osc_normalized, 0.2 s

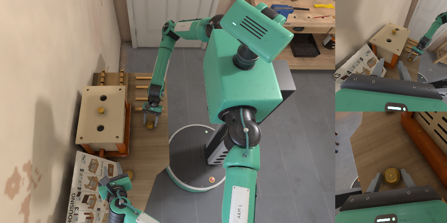R 402 -33 33, 16 61 -78, 97 -26 -1, 57. L 545 305 367, 27 -80 -53, -95 -32 0, 40. Base. Camera 371 506 1283, -6 -44 -90, -100 3 5

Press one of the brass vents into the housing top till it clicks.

[0.000, 0.000, 0.000, -0.001, 0.004, 0.002, -0.04, 0.000, 0.000, 0.000, 0.000, 0.000, 0.000, 0.26, 0.000, 0.000, 0.000]
